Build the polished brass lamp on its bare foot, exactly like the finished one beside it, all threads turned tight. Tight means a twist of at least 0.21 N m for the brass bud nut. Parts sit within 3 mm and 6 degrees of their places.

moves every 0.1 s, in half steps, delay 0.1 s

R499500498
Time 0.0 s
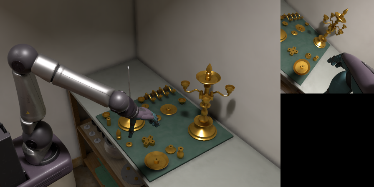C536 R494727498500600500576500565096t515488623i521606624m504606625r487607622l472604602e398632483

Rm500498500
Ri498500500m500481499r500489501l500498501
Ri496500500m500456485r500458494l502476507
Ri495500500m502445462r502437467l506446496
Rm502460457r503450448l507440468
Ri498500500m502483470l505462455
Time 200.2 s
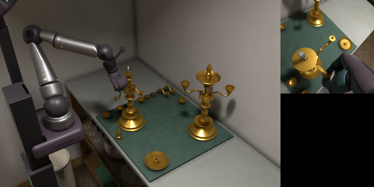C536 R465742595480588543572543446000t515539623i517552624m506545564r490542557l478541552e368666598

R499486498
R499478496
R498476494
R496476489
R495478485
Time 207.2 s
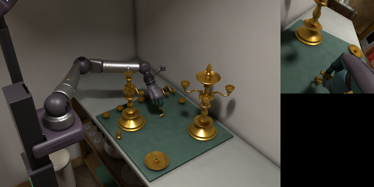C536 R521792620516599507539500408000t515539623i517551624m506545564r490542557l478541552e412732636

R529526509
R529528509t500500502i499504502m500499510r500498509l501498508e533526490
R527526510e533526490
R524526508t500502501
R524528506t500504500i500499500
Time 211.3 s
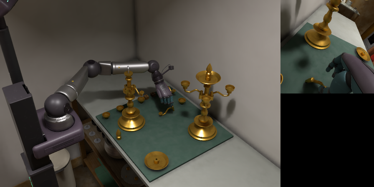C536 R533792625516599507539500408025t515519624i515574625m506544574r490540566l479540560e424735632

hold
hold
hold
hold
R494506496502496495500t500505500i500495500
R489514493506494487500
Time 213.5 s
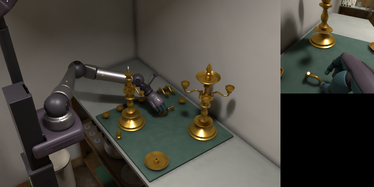C536 R528801623541588525552500414011t515528625i515565625m506544574r490540566l479539560e403739637

R515530505
R510524505500500500500
R507516502
hold
hold
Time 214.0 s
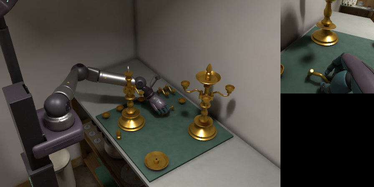C536 R530806624541588525552500414011t515528625i515565625m506544574r490540566l479539560e406743636

hold
R499498498
hold
Rt500506500i500496500
R499496498
Rt500506500i500496500
R499496498t500505500i500496500
Rt500505500i500496500
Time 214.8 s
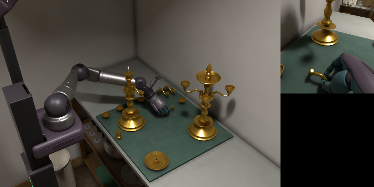C536 R530806624541588525552500414003t515534625i515561625m506544574r490540566l479539560e406743636

Rt500505500i500495500
Rt500501500i500499500
Rt501505498i501495498m500500499r500500499l500500499
Rt501508497i501493497m500500497r500500497l500500497
Rl501500497
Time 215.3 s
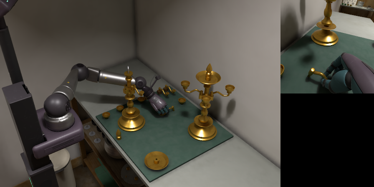C536 R530806624541588525552500414000t515537625i516558626m506544574r490540566l479539560e406743636

R499498498t501508497i501493498m500500497r500500497
R499496498t501508498m500500497r500500497l501501498
R496488495m500500497r500500497l500500498
R494478494
R491470493m500500497r500501497l500500498
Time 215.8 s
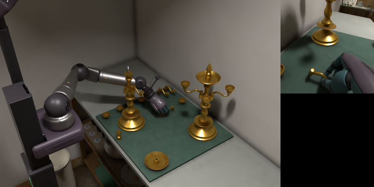C536 R530806624541588525552500414000t515538625i516558625m506544569r490540561l479540555e406743636

R490466491
R490460489
R487450488m500501498r499501499l500501499e486476503
R484428485499500503500
R479406482499502503500
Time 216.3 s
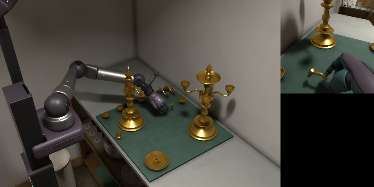C536 R528799623541588525552500414000t515538625i516558625m507544566r490541558l479540553e404738637

R476376479498504505500
R473356478496506508500e478422497
R472340474494508508500e481420494
R470334468493510511500e484422491
R463336460493510511500e483418487
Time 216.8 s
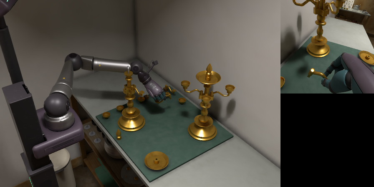C536 R524776619538590522550500413000t515538625i516558625m507545565r490542558l478541553e400725637

R454340448495508510500e479418484
R445350435495506510500
R436360421495504510500
R427374409495502510500
R420386399493502511500e454426472
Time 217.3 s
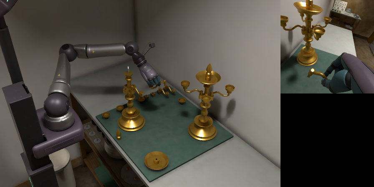C536 R515746610533593517545500411000t515538625i516558625m507545565r490542558l478541553e395709634

R406402398493500511500e442434470
R394416400494496513500e432444469
R379438416494494513500
R368460432494490513500
R358490459492486513500
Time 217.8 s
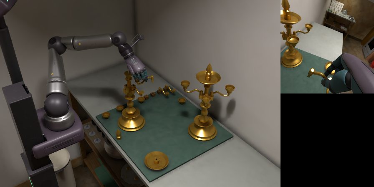C536 R496726591526596513546500411000t515538625i516558625m507545565r490542558l478541553e383695628

R353514480492482513500
R361530497493482511500
R377536508493484509500
R412540514494486508500
R443540520
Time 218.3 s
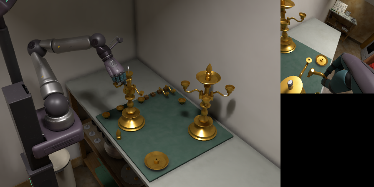C536 R468728587518598511555500417000t515538625i516558625m507545565r490542558l478541553e358697621

R480538522498492505500
R504534522
R510524517
R510512509
hold
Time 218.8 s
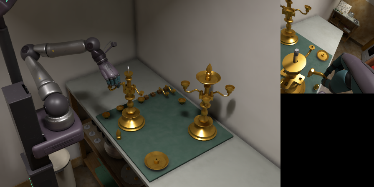C536 R463735591514599510559500420000t515538625i516558625m507545565r490542558l478541553e351702619

hold
hold
R501500508499500498500
R501504521498498494500
R501510525
R500514519498498494500
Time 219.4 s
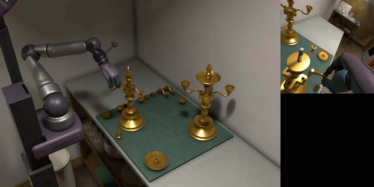C536 R463736593515598510560499420000t515538625i516558625m507545565r490542558l478541553e351703620

R501510510
R501506502
hold
hold
hold
